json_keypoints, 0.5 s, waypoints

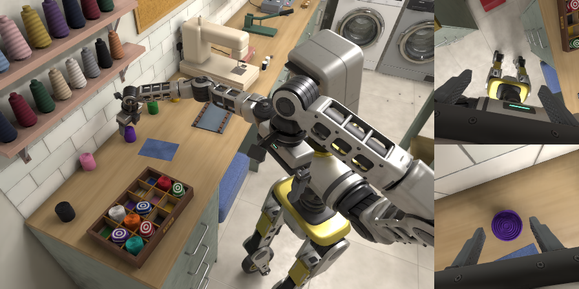R 437 -694 78, 16 -26 -95, -85 -53 0, 73. L 267 83 482, 0 0 -100, 0 -100 0, 110. Base. Camera 582 379 993, -34 -61 -71, -88 48 1
{"right": {"points": [417.6, -662.3, 192.0, 476.4, -668.9, 77.6, 397.2, -718.3, 77.9]}, "left": {"points": [266.9, 82.9, 602.2, 267.0, 17.8, 482.2, 266.9, 147.8, 482.1]}, "base": [0.0, 0.0, 0.000]}

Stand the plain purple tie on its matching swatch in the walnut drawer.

{"right": {"points": [420.2, -666.4, 168.9, 479.0, -673.1, 54.6, 399.8, -722.5, 54.8]}, "left": {"points": [267.0, 82.8, 602.4, 267.1, 17.7, 482.5, 267.0, 147.7, 482.4]}, "base": [0.1, 0.1, 0.000]}
